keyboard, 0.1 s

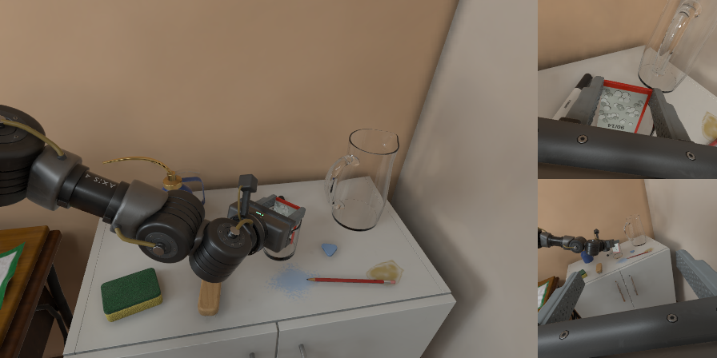R 109 240 -246, 12 7 99, 99 5 -12, 110. L 51 459 504, 52 30 80, 84 0 -54, 55. Camera 572, 2 61 79, 100 -4 0

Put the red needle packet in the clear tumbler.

L> x4
